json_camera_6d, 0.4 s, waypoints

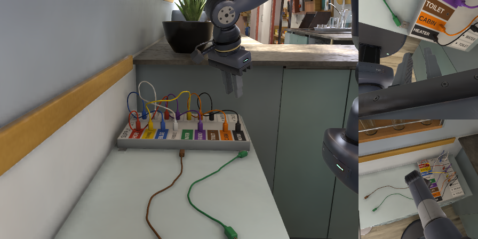R 146 -77 941, 21 78 58, -63 -35 69, 23. Base. Camera 383, 0 -96 -29
{"arm": {"position": [0.146, -0.077, 0.941], "rotation": [-0.748, 0.513, -0.421, -0.630, -0.348, 0.694], "gripper": 0.023}, "base": [0.000, 0.000, 0.000]}

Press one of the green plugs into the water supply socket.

{"arm": {"position": [0.140, 0.061, 0.936], "rotation": [-0.481, 0.850, -0.215, -0.688, -0.213, 0.694], "gripper": 0.023}, "base": [0.000, 0.000, 0.000]}
